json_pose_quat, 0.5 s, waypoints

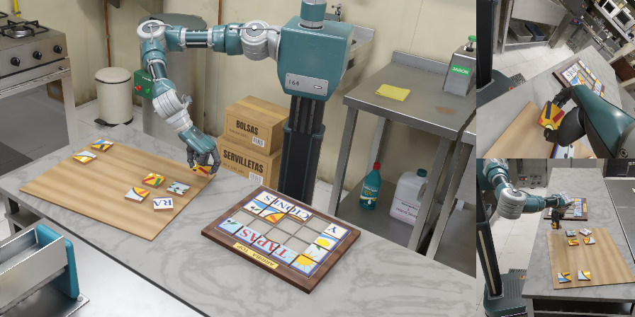R 353 -223 62, 0 0 -100, -2 100 0, 49, tips 15 15 124, 24 79 125, 7 79 125, -9 41 57, -21 40 52. Base. Camera 1572 274 897, -81 -26 -52, -34 94 6
{"arm": {"position": [0.353, -0.223, 0.062], "rotation": [0.001, 0.010, -1.000, 0.000], "gripper": 0.049, "thumb": [0.015, 0.015, 0.124], "index": [0.024, 0.079, 0.125], "middle": [0.007, 0.079, 0.125], "ring": [-0.009, 0.041, 0.057], "little": [-0.021, 0.040, 0.052]}, "base": [0.000, 0.000, 0.000]}

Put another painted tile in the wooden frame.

{"arm": {"position": [0.400, -0.095, 0.077], "rotation": [0.001, 0.268, -0.964, 0.002], "gripper": 0.035, "thumb": [0.015, 0.029, 0.122], "index": [0.023, 0.071, 0.125], "middle": [0.006, 0.071, 0.124], "ring": [-0.010, 0.042, 0.057], "little": [-0.021, 0.041, 0.051]}}
